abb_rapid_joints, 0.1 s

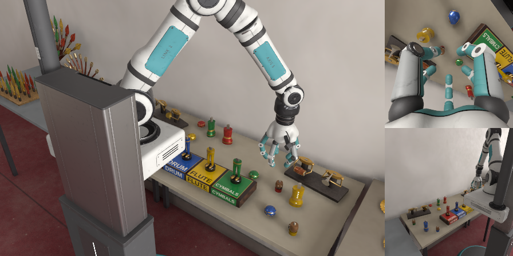R joints 44 29 115 1 37 -114, 405 -326 187, 0 1 -100, 34 94 1, 62, tips 0 -39 146, 37 -12 147, 23 31 147, -23 32 146, -37 -12 146. Torso joints 743. Base. Camera -527 -656 905, 68 51 -53, 60 -80 0
MoveAbsJ [43.7,28.7,115.0,0.8,36.5,-114.4], vmax, fine, tool0;
g_MoveTo 62.0;
Set_thumb [0.0,-38.9,146.4];
Set_index [36.8,-12.0,146.6];
Set_middle [22.7,31.3,146.7];
Set_ring [-23.0,32.1,146.4];
Set_little [-36.6,-11.9,146.5];
Set_torso [743.4];
Set_base [0.0,0.0,0.0];

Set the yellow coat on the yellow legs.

MoveAbsJ [46.8,36.4,105.4,0.4,38.3,-102.4], vmax, fine, tool0;
g_MoveTo 62.3;
Set_thumb [0.0,-38.8,146.4];
Set_index [36.7,-12.1,146.5];
Set_middle [22.6,31.4,146.7];
Set_ring [-22.7,31.9,146.3];
Set_little [-36.5,-12.2,146.5];
Set_base [-0.3,0.3,0.0];
